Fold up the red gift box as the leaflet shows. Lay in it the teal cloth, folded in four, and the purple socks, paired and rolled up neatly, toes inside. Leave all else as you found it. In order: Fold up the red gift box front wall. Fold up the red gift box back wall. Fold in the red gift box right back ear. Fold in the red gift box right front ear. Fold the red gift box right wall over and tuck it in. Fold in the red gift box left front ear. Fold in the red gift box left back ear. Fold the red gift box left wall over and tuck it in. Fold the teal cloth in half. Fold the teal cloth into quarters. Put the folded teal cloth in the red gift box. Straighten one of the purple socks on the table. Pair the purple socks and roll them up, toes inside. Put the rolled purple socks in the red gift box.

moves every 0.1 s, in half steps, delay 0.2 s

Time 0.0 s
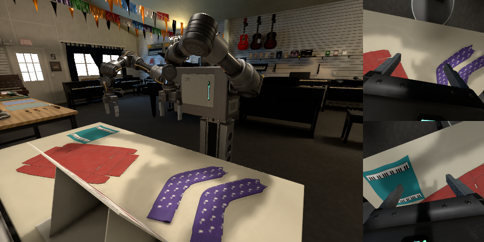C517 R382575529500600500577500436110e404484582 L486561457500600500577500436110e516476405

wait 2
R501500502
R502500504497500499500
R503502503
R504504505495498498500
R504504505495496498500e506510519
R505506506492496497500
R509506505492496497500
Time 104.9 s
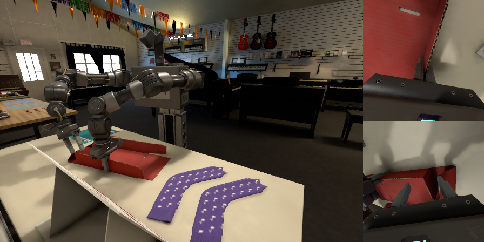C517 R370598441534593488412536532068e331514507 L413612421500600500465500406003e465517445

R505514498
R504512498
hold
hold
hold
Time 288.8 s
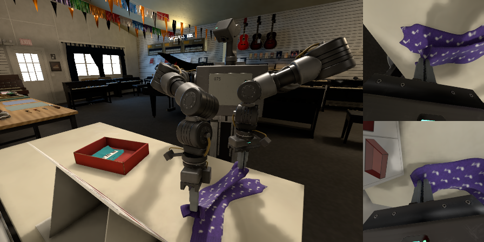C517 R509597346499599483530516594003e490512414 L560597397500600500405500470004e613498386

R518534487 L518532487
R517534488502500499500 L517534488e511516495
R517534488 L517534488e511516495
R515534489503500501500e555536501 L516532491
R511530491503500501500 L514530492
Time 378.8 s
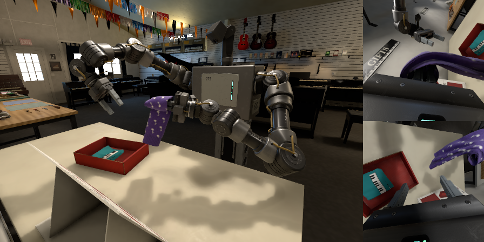C517 R428544434559580491568444453081e437480489 L472533418402485515486598511004e588579383

R520526495507514473500e478538505
R524524496507512473500e479540503
R524524494508512474500e479542503
R527524492508512474503e479542507
R528524494510512474500e482544504
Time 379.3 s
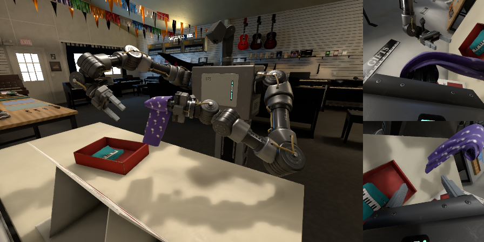C517 R433551433574566488549435442087e432489490 L472533418402485515486598511004e588579383

R528522494512510473500e486544498
R530522493512510473500e487546499
R532520492510510474500e485548505
R534522493510510474500e486552502
R536520492512508473500e490550498
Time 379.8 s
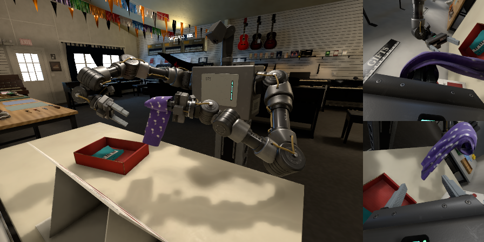C517 R441556431586549486528432432090e428501490 L472533418402485515486598511004e588579383

R536518492513506475500e491546500
R533516491511504480500e489542505
R528512494508504483500e495536504
R520508495506504489500
R510504498503502492500
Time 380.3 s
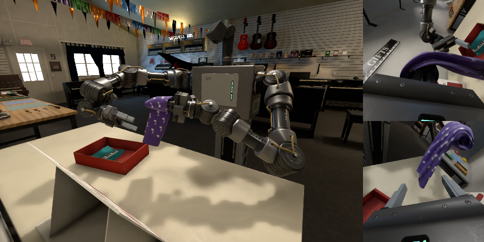C517 R449561429594532486511435425090e426512491 L472533418402485515486598511004e588579383

hold
hold
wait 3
R510502498506502499500
R523506496511504500500e494518507
R536510492516506497500e492534512
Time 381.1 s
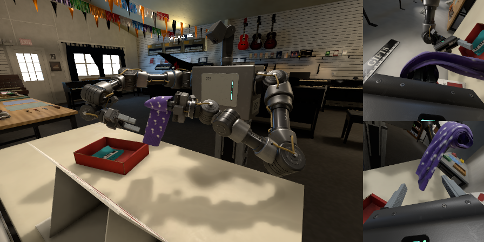C517 R451561429595529485508436424090e426514490 L472533418402485515486598511004e588579383

R541512493520506495500e490544518
R545512493519506494500e490554518
R546512495517506494497e488560523
R546512495515504495497e493554523
R545514493514504496496e495552522
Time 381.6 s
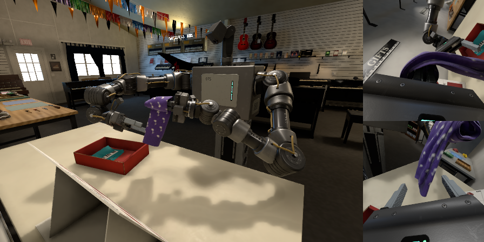C517 R460564427595528485502448415090e424526494 L472533418402485515486598511004e588579383

R542510492512504497500
R539508493510504498500
R531506495507504497500
R521506497505502498500
R511504500
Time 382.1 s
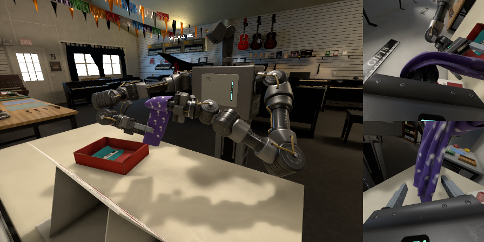C517 R471567425595527485498458409086e424537498 L472533418402485515486598511004e588579383

hold
R502498499
hold
hold
hold
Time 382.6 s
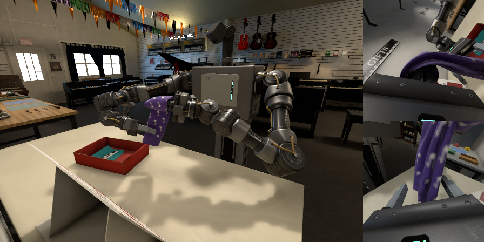C517 R473568425595527485497459409086e424539497 L472533418402485515486598511004e588579383

hold
R500500500500500500479
hold
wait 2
R500500500500500500480
hold
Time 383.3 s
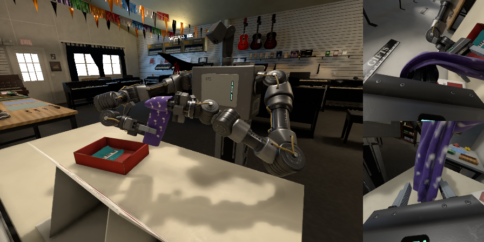C517 R473568425595527485497459409065e424539497 L472533418402485515486598511004e588579383

hold
hold
R501500502500500500483
hold
R500500500
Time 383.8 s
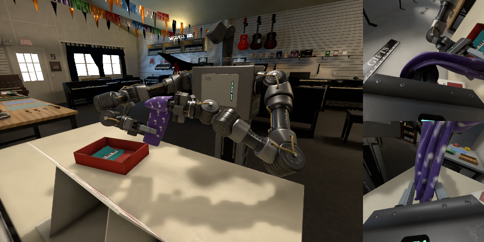C517 R473568425595527485497460409031e424539497 L472533418402485515486598511004e588579383

hold
hold
R502498499500500500486
hold
R501500502
R501500502500500500486
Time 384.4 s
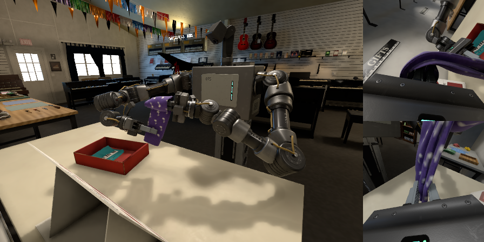C517 R473568425595527485497460409014e424539497 L472533418402485515486598511004e588579383

R500500500
hold
hold
hold
hold
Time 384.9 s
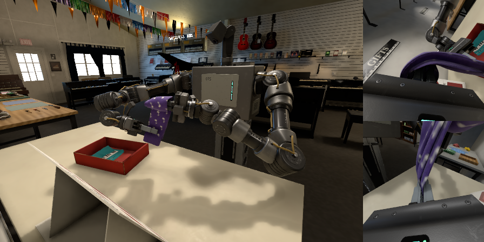C517 R473568425595526485497459409004e424539497 L472533418402485515486598511004e588579383

hold
hold
hold
hold
hold
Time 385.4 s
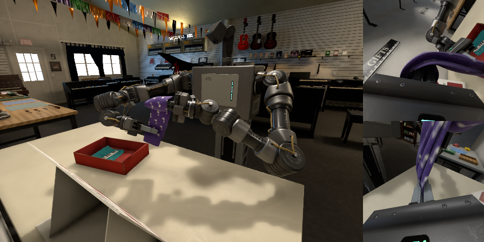C517 R473568425595527485497459409004e424539497 L472533418402485515486598511004e588579383

R500500489493498499500
R501498478484496498500 L500500500499500498500
R502494462474494496500
R503492453470494496500 L502500499500500496500
R503488448466494498500 L502500499500500496500
R504486450464494499500 L502498499499500494500
R503480453464494499500
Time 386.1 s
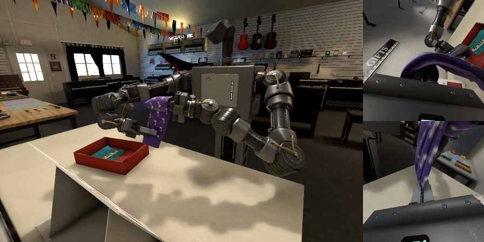C517 R473567417597521485499444417004e429534487 L472533418402487515488599511004e588578382

R502478455464494499500 L501498502500500496500
R502476460464494499500 L499500503500500496500
R502474462464494499500 L500498500500500496500
R502472466465496500500 L500500500500500496500
R503472468465496500500
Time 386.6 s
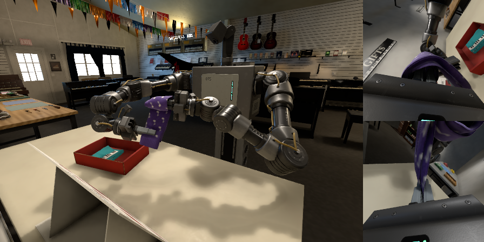C517 R474561406598515485503421439004e435528477 L472533418402491515492599510004e587574380

R501472473465496500500 L501500502498500496500
R500470476462496499500
R499468478462498499500
R502468479465498500500 L501500502501502497500
R503466481465498500500 L500500500498502496500
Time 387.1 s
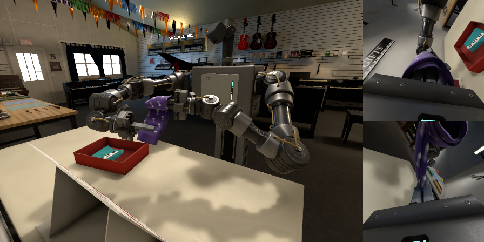C517 R474554398598511485505406467004e438526473 L472533418401494515495599509004e587573378

R502466486465496500500 L500500500498500496500
R501468488465498500500
R500466491463498501500 L501498502498500496500
R501468493463498501500 L501498502497500497500
R503466497463498501500 L500500500497500497500
